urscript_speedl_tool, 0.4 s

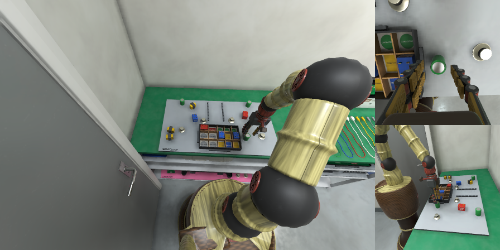R 385 797 456, -1 100 0, 100 1 -5, 53. Base. Camera 1736, 0 84 54, 100 0 0

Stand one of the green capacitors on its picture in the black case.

speedl(in_tool([-0.001, 0.004, -0.001, 0.00, 0.00, 0.00]), a=5)
rq_move(153)
set_base([0.000, 0.000, 0.000])
